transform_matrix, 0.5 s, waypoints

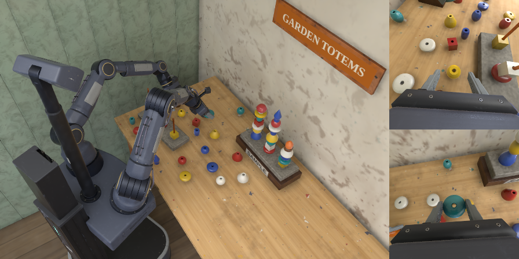R 633 -135 130, 53 -24 -81, -41 -91 0, 54. L 627 61 63, -9 -63 -77, -99 13 0, 68. Base. Camera -354 -837 1428, 50 40 -76, 62 -78 0
right matrix: 0.742 -0.411 0.530 0.633 -0.336 -0.912 -0.237 -0.135 0.580 -0.003 -0.814 0.130; gripper: 0.054
left matrix: -0.101 -0.991 -0.086 0.627 -0.764 0.133 -0.632 0.061 0.637 0.001 -0.771 0.063; gripper: 0.068
base: 0.000 0.000 0.000

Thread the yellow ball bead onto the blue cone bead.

right matrix: 0.699 -0.485 0.526 0.534 -0.389 -0.875 -0.290 -0.084 0.600 -0.002 -0.800 0.187; gripper: 0.044
left matrix: -0.101 -0.991 -0.085 0.627 -0.764 0.132 -0.631 0.061 0.637 0.001 -0.771 0.063
base: 0.000 0.000 0.001
